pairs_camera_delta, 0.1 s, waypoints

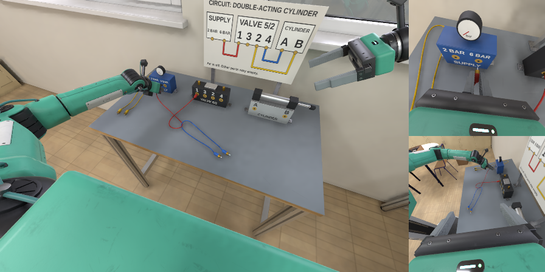R 294 -165 419, -80 18 58, 29 -73 62, 110. L -235 -249 854, 27 -12 96, 93 30 -23, 12. Base. Camera 570, 0 -62 -79

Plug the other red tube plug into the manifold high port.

R: position x=+1 y=+0 z=+0 rotation rx=+0.1 ry=+0.0 rz=+0.0 | L: position x=+1 y=+0 z=+0 grip=-12 | base forward=+0 left=+0 turn_left=+0.0
